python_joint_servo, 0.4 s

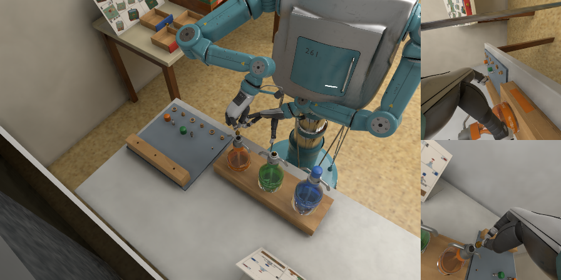R joints 69 43 -84 134 31 -109 106, 399 -182 1045, 5 -3 -100, 91 -42 6, 0, tips 15 37 125, 17 53 126, 6 44 66. L joints 29 6 -101 92 -36 -46 7, 268 -156 852, 80 -15 -57, 19 98 0, 96, tips 16 19 119, 21 -113 121, 4 -113 122. Torso joints 420. Base. Camera 970 132 1896, -46 -35 -82, -50 86 -9
right.servo_j([1.197, 0.747, -1.470, 2.340, 0.541, -1.901, 1.849])
right.gripper.move(0.000)
right.move_thumb(0.015, 0.037, 0.125)
right.move_index(0.017, 0.053, 0.126)
right.move_middle(0.006, 0.044, 0.066)
left.servo_j([0.499, 0.110, -1.758, 1.602, -0.626, -0.800, 0.130])
left.gripper.move(0.096)
left.move_thumb(0.016, 0.019, 0.119)
left.move_index(0.021, -0.113, 0.121)
left.move_middle(0.004, -0.113, 0.122)
torso.move(0.420)
base.move(0.000, 0.000, 0.000)

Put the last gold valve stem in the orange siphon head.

right.servo_j([1.155, 0.746, -1.504, 2.315, 0.479, -1.867, 1.858])
right.move_thumb(0.016, 0.043, 0.123)
right.move_index(0.018, 0.047, 0.125)
right.move_middle(0.006, 0.044, 0.067)
left.move_thumb(0.015, 0.019, 0.119)
left.move_index(0.021, -0.116, 0.119)
